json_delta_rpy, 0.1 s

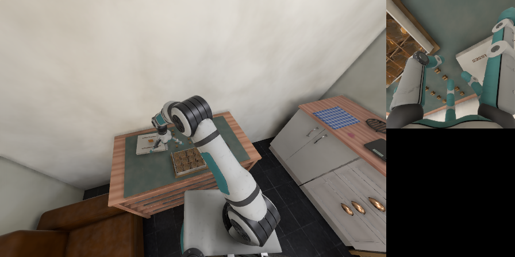R 533 363 101, 0 -1 -100, 97 24 0, 50, tips 0 -33 147, 110 -36 132, 20 26 147, -19 27 147, -113 -37 129. Base. Camera 19 187 899, 64 -2 -77, -3 -100 0

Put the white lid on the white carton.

{"arm": {"position": {"x": 10.2, "y": 20.3, "z": -0.1}, "rotation": {"roll": 0.0, "pitch": -0.2, "yaw": -0.7}}}
